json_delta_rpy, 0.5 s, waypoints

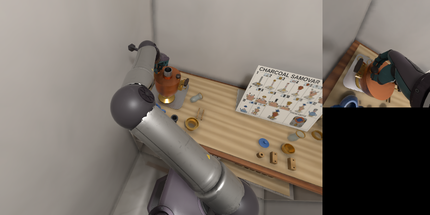R 568 409 255, -1 0 -100, 99 -11 -1, 25, tips 14 27 124, 24 68 125, 6 66 125, -10 41 57, -22 41 51. Base. Camera 5 181 858, 48 18 -86, 35 -94 0

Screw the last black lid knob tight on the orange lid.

{"arm": {"position": {"x": 0.3, "y": 0.3, "z": -0.7}, "rotation": {"roll": 0.0, "pitch": 0.1, "yaw": 52.8}, "grip": 0.30, "thumb": {"thumb_x": -0.6, "thumb_y": -1.8, "thumb_z": 0.0}, "index": {"index_x": 0.1, "index_y": 0.4, "index_z": 0.0}, "middle": {"middle_x": 0.0, "middle_y": 1.8, "middle_z": 0.0}, "ring": {"ring_x": -0.1, "ring_y": -0.2, "ring_z": 5.1}, "little": {"little_x": 0.8, "little_y": -2.6, "little_z": 5.0}}, "base": {"forward": 0.1, "left": -0.2, "turn_left": 0.0}}
